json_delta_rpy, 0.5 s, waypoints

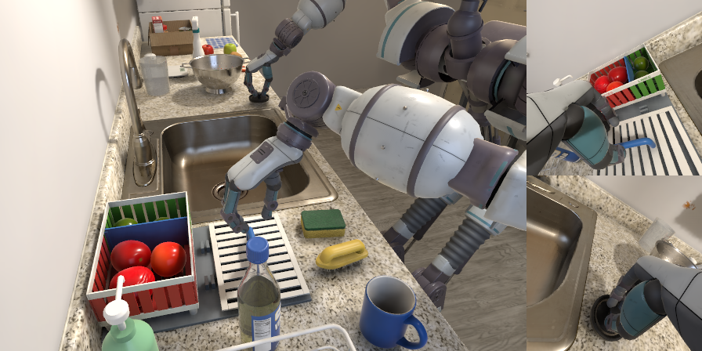R 399 -659 962, -1 -1 -100, 87 -49 0, 13, tips 22 40 153, 30 73 154, 6 75 155. L 739 132 1035, 1 0 -100, -100 -9 -1, 36, tips 21 -30 154, 30 -86 154, 6 -86 155. Base. Camera 933 648 1496, -32 -77 -55, -92 39 -1

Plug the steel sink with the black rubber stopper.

{"right": {"position": {"x": 59.6, "y": 78.7, "z": 17.2}, "rotation": {"roll": 0.3, "pitch": -0.2, "yaw": 4.6}, "grip": 0.00, "thumb": {"thumb_x": 2.0, "thumb_y": 23.1, "thumb_z": -8.0}, "index": {"index_x": -1.1, "index_y": -14.0, "index_z": -5.0}, "middle": {"middle_x": 1.1, "middle_y": -9.0, "middle_z": -4.0}}, "left": {"position": {"x": 0.2, "y": 0.2, "z": 0.3}, "thumb": {"thumb_x": 0.0, "thumb_y": -1.0, "thumb_z": -0.5}, "index": {"index_x": 0.8, "index_y": 0.0, "index_z": 0.5}, "middle": {"middle_x": 0.0, "middle_y": -0.1, "middle_z": 0.1}}}
